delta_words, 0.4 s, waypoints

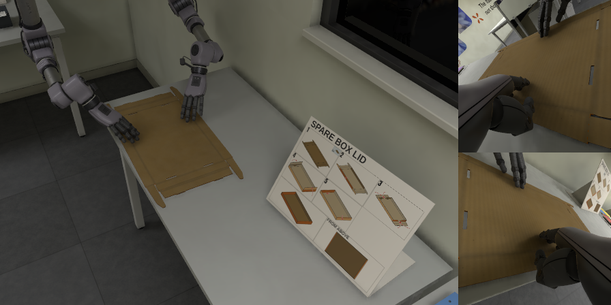R -422 1033 1291, -2 100 -1, 97 1 -26, 46, tips 24 76 100, 29 133 108, 5 140 113, -19 134 108, -43 116 93. L -143 1034 1461, 3 100 0, 27 -1 96, 46, tips 24 -76 100, 29 -133 108, 5 -141 113, -19 -133 108, -43 -115 93. Camera 1786, 0 66 75, 100 0 0

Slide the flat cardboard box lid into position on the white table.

R left 80 down 6 away 61 tipaway 1 tipleft 2 close 15t500500500i500500500m500485509r500500500l499502498 L left 80 down 7 away 66 tipaway 2 cw 1 close 15t500501500i500500500m500515508r500500500l500499499
